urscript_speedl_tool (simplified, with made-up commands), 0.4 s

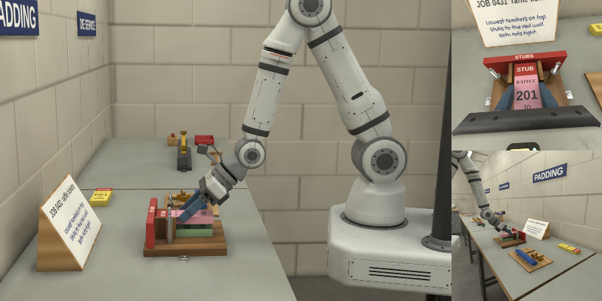R -97 428 1286, -72 69 -5, -8 0 100, 50. Base. Camera 502, 0 20 98, 100 -1 0

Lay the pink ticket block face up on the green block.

speedl(in_tool([-0.010, -0.002, 0.026, 0.00, 0.00, 0.00]), a=5)
rq_move(161)
set_base([0.000, 0.000, 0.000])
